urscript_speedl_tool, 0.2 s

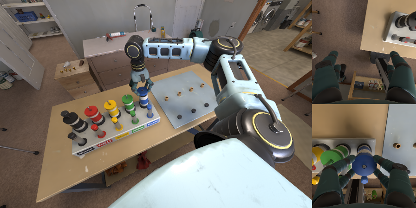R -75 399 409, 1 100 0, 90 -1 43, 37, tips 19 -26 130, 19 28 131, -19 30 131, -19 -28 131. L -519 267 32, 0 100 0, 81 0 58, 112, tips 19 66 131, 19 -66 131, -19 -66 131, -19 66 131. Base. Head -35 52. Camera 591, 0 79 62, 100 0 0

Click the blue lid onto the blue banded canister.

speedl(in_tool([0.002, 0.005, 0.027, 0.00, 0.00, 0.00]), a=5) # right
rq_move(205) # right
set_thumb([0.000, 0.000, 0.000]) # right
set_index([0.000, 0.000, 0.000]) # right
set_middle([0.000, 0.000, 0.000]) # right
set_ring([0.000, 0.000, 0.000]) # right
speedl(in_tool([0.000, 0.000, 0.000, 0.00, 0.00, 0.00]), a=5) # left
rq_move(0) # left
set_thumb([0.000, 0.000, 0.000]) # left
set_index([0.000, 0.000, 0.000]) # left
set_middle([0.000, 0.000, 0.000]) # left
set_ring([0.000, 0.000, 0.000]) # left
set_base([0.000, 0.000, 0.00])
set_head([0.00, 0.00])
